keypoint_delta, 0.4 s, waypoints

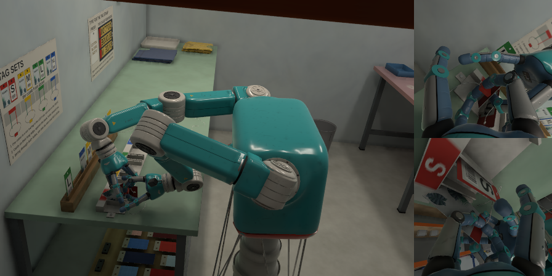R -189 721 993, 51 84 -20, 85 -52 -1, 0, tips 0 -5 111, 76 0 121, 0 5 109, -76 0 122. L -199 717 968, -96 26 -13, -25 -96 -10, 2, tips 0 8 111, 76 0 122, 0 -8 111, -75 0 122. Base. Camera 788, 4 46 89, 100 -8 0

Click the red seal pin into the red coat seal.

R500500500490507501510494500t500492500i520500488m500509502r482500489 L500499500500505502498497501t500485486i500500499m500524476r499500500 B500500500
